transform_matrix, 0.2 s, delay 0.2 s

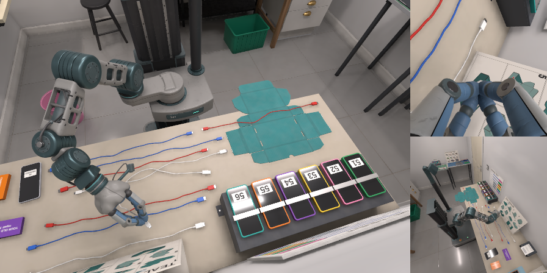R 609 -208 940, 59 48 -65, 80 -26 54, 0, tips 0 -8 158, 9 0 159, 0 8 158, -10 0 158. Base. Camera 779 -65 1668, -47 17 -86, 29 96 2
matrix: -0.089 0.799 0.594 0.609 0.837 -0.264 0.479 -0.208 0.540 0.540 -0.646 0.940; gripper: 0.000; thumb: 0.000 -0.008 0.158; index: 0.009 0.000 0.159; middle: 0.000 0.008 0.158; ring: -0.010 0.000 0.158
base: 0.000 0.000 0.000

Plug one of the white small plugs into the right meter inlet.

matrix: -0.111 0.807 0.581 0.597 0.832 -0.244 0.499 -0.119 0.544 0.538 -0.644 0.938; thumb: 0.000 0.023 0.136; index: -0.034 0.000 0.121; middle: 0.000 -0.033 0.122; ring: 0.033 0.000 0.122
